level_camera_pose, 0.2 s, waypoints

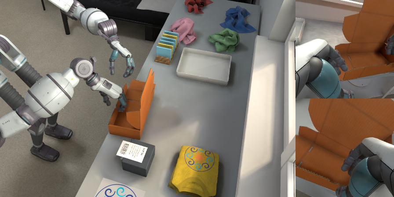R -157 993 833, 1 100 3, 95 0 -33, 40, tips 21 28 153, 30 88 154, 6 88 154. L -151 1010 1066, -19 74 -65, -96 0 28, 52, tips 21 -22 153, 30 -94 154, 6 -94 154. Base. Camera 1830, 0 75 66, 100 0 0
R461748458501600503595500467040t500500500i500500500m500500500 L462752517481574435404500528052t500500500i500500500m500500500 B500500500

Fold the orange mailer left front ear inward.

R461763460499600500594501467040 L462754519482570431403500525052
